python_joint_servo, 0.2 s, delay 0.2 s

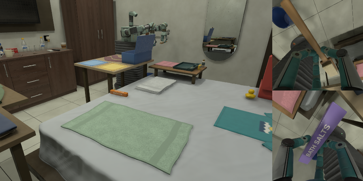R joints 99 43 -84 108 143 -123 -71, 465 -206 318, 0 0 -100, -100 0 0, 21, tips 0 -29 146, 6 12 140, -5 12 139. L joints 101 47 -86 110 -121 122 22, 458 232 317, 0 0 -100, 100 0 0, 11, tips 0 18 146, 5 -10 142, -6 -10 142. Torso joints 255. Base. Camera 1424 -2325 597, -46 81 -37, 87 49 0
right.servo_j([1.734, 0.754, -1.468, 1.893, 2.497, -2.154, -1.236])
right.gripper.move(0.021)
right.move_thumb(0.000, -0.029, 0.146)
right.move_index(0.006, 0.012, 0.140)
right.move_middle(-0.005, 0.012, 0.139)
left.servo_j([1.762, 0.826, -1.505, 1.921, -2.114, 2.125, 0.382])
left.gripper.move(0.011)
left.move_thumb(0.000, 0.018, 0.146)
left.move_index(0.005, -0.010, 0.142)
left.move_middle(-0.006, -0.010, 0.142)
torso.move(0.255)
base.move(0.000, 0.000, 0.000)

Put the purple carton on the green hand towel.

right.servo_j([1.733, 0.751, -1.468, 1.888, 2.497, -2.155, -1.238])
right.gripper.move(0.007)
right.move_thumb(0.000, 0.005, 0.128)
right.move_index(-0.013, -0.008, 0.122)
right.move_middle(0.013, -0.008, 0.122)
left.servo_j([1.761, 0.825, -1.506, 1.917, -2.114, 2.123, 0.379])
left.gripper.move(0.016)
left.move_thumb(0.000, -0.011, 0.129)
left.move_index(-0.017, 0.009, 0.121)
left.move_middle(0.016, 0.009, 0.122)
base.move(-0.110, -0.057, -0.022)
